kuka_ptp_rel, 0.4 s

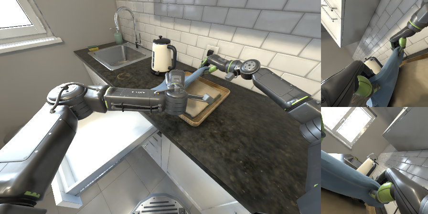R joints 76 53 -68 73 125 -28 -48, 683 -263 1048, 53 39 -75, 60 46 66, 2, tips 18 37 125, 22 54 127, 4 52 128, -12 47 122, -27 49 109. L joints 89 6 -91 102 11 -88 90, 550 -109 1047, 64 -10 -76, -75 11 -65, 1, tips 16 -35 125, 21 -53 126, 2 -49 127, -13 -47 122, -28 -49 109. Torso joints 380. Base. Head -3 45. Camera 105 -6 1352, 70 -4 -71, -5 -100 0

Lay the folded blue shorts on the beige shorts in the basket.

R: PTP_REL {A1 -4.74, A2 3.66, A3 3.30, A4 2.70, A5 1.88, A6 -1.17, A7 -3.35}
R: GRIP(0.0)
L: PTP_REL {A1 -2.15, A2 -3.30, A3 -1.42, A4 0.05, A5 -1.92, A6 -2.69, A7 1.59}
L: GRIP(0.0)
SET_torso({t1 -1.1})
